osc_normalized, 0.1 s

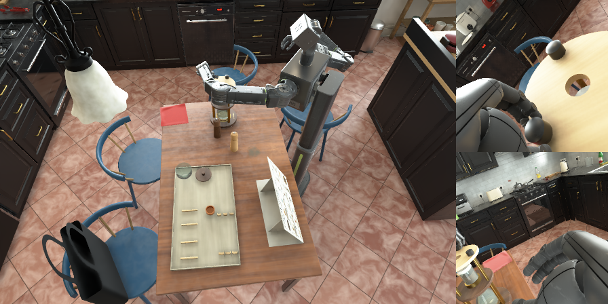R 301 -342 448, 8 86 -50, 100 -9 0, 27, tips 13 20 105, 18 59 106, 3 59 106, -11 60 102, -23 61 92. L 579 126 348, 0 3 -100, -34 94 3, 24, tips 13 -22 104, 20 -59 105, 5 -58 105, -8 -36 47, -18 -35 43. Base. Camera -268 1220 1516, 32 -49 -81, -84 -55 0

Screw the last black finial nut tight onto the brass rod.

[0.000, 0.000, 0.000, 0.000, 0.000, 0.000, 0.33, 0.000, 0.000, 0.000, 0.000, 0.000, 0.000, 0.000, 0.000, 0.000, 0.000, 0.000, 0.000, 0.000, 0.000, 0.000, 0.001, -0.003, -0.005, 0.006, 0.003, 0.244, 0.32, 0.000, 0.000, 0.000, 0.000, 0.000, 0.000, 0.000, 0.000, 0.000, 0.000, 0.000, 0.000, 0.000, 0.000, 0.000, 0.000, 0.000, 0.000]
